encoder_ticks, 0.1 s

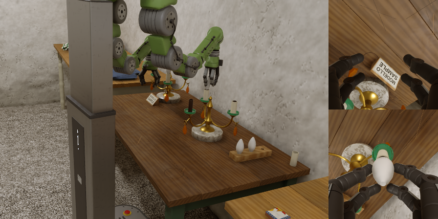R joints -22 26 30 62 107 163 99, 566 -6 255, 0 0 -100, 88 48 0, 29, tips 18 -22 146, 18 23 146, -18 13 143, -18 -12 143. L joints 30 -5 43 73 58 -146 -28, 440 407 160, 0 0 -100, -55 83 0, 63, tips 19 40 147, 18 -39 146, -18 -40 147, -18 40 146. Torso joints 783. Base. Camera -631 -1264 722, 55 76 -34, 82 -57 5
1803,2345,2390,2753,3261,3904,3179,29,18,-22,146,18,23,146,-18,13,143,-18,-12,143,2393,1995,2540,2877,2712,391,1725,63,19,40,147,18,-39,146,-18,-40,147,-18,40,146,783,0,0,2048

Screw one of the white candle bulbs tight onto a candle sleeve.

1801,2323,2408,2762,3235,3930,3388,14,18,-16,144,18,13,143,-18,13,143,-18,-13,143,2393,1995,2540,2877,2712,391,1725,64,19,39,146,18,-40,146,-18,-40,147,-18,39,147,783,0,0,2048
